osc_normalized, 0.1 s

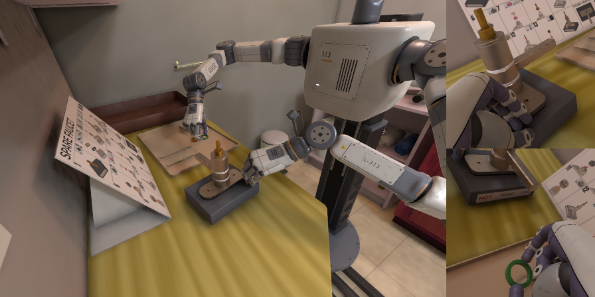R 510 -247 919, -13 13 -98, 69 72 0, 17, tips 17 24 107, 17 68 108, 6 44 65, -10 42 58, -21 41 53. L 482 20 912, 15 -43 -89, -94 21 -26, 5, tips 15 -37 124, 21 -57 125, 4 -57 126, -12 -57 121, -28 -59 109. Base. Camera 781 407 1314, -40 -74 -54, -86 51 -6

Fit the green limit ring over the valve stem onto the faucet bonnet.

[0.031, 0.124, 0.084, 0.001, 0.001, 0.037, 0.95, 0.000, 0.000, 0.000, 0.000, 0.000, 0.000, 0.000, 0.000, 0.000, 0.000, 0.000, 0.000, 0.000, 0.000, 0.000, 0.000, 0.000, 0.000, 0.000, 0.000, 0.000, 0.90, 0.000, 0.000, 0.000, 0.000, 0.000, 0.000, 0.000, 0.000, 0.000, 0.000, 0.000, 0.000, 0.000, 0.000, 0.000, 0.000, 0.000, 0.000]
